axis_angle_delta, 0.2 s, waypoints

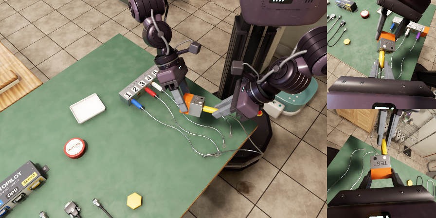R 397 -302 172, 48 40 -78, 88 -24 41, 50. L 432 -212 185, -8 -59 -81, -96 27 -11, 14. Camera 809 -317 757, -55 -7 -83, -6 100 -4

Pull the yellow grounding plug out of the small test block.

right position: 0.1 -0.8 0.0; rotation: -0.30 -0.95 -0.06 8.3; gripper: 4.0
left position: 0.5 1.0 -0.1; rotation: 0.36 0.93 0.06 8.7; gripper: 0.0
